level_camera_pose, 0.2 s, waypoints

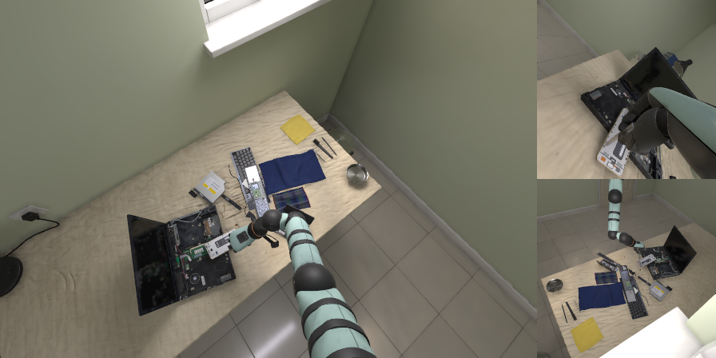R -124 916 81, -26 97 4, -82 -19 -54, 0, tips 15 39 123, 21 53 125, 5 51 123, -12 43 55, -28 40 51. Base. Camera 1777, 0 93 38, 100 0 0
R469729270474597504418481446000t500500500i500500500m500500500r500500500l500500500 B500500500

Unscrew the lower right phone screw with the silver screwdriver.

R469730269475597508427487433000t502514494i499488495m500497498r500499501
